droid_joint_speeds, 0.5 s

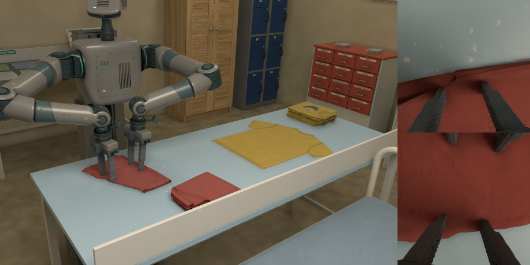R joints 85 49 -102 123 79 -76 -24, 488 -216 16, 0 5 -100, 99 17 0, 60. L joints 89 8 -106 110 -99 70 23, 466 -81 17, 2 -10 -99, 99 16 0, 60. Torso joints 666. Base. Camera 1773 -709 779, -74 54 -39, 58 81 3

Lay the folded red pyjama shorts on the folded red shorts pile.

[0.00, 0.00, 0.00, -0.01, 0.01, 0.00, -0.01, 0.60, 0.00, 0.00, 0.00, 0.00, 0.00, 0.00, 0.01, 0.59, -0.001, 0.000, 0.000, 0.000]
